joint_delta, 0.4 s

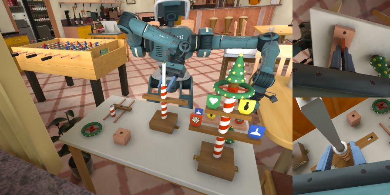R joints 121 -3 -113 97 83 -91 -53, 476 1 222, 60 -38 -71, -53 -85 1, 40. L joints 105 68 -123 94 -73 69 -83, 442 371 59, -4 -20 -98, 98 -21 0, 5. Torso joints 282. Base. Camera 1142 64 550, -85 -19 -49, -19 98 -5

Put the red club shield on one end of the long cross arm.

R517488527509524476511500 L510503505504501514503496 B500500500
